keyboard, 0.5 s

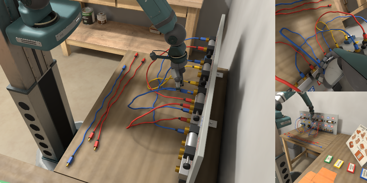R 163 676 670, 11 74 -66, 25 62 74, 0, tips 17 37 107, 20 54 108, 7 46 62. Base. Camera 874, 0 71 71, 100 0 0

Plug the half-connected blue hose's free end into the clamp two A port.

> d7 r5 w4
